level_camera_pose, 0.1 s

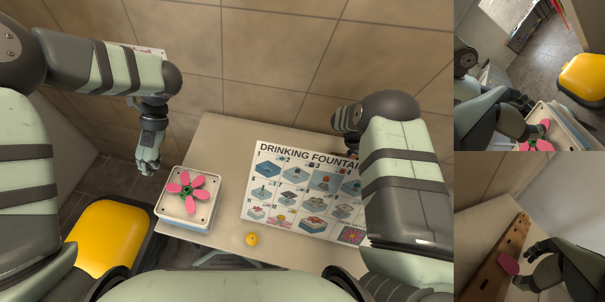R 479 644 366, -1 100 1, 91 1 -42, 34, tips 13 16 105, 20 62 106, 5 62 105, -8 34 55. L -200 471 263, 0 100 1, 27 -1 96, 34, tips 12 -16 105, 20 -63 105, 6 -63 105, -9 -34 55. Base. Head 0 57. Camera 702, 0 84 54, 100 0 0
R620661341499600501591501458034t500500500i500500500m500500500r500500500 L450618316500600501527499596034t500500500i500500500m500500500r500500500 B500500500 E500500

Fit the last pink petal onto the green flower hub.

R620663341499600501591501458034 Lm500501500 E499500
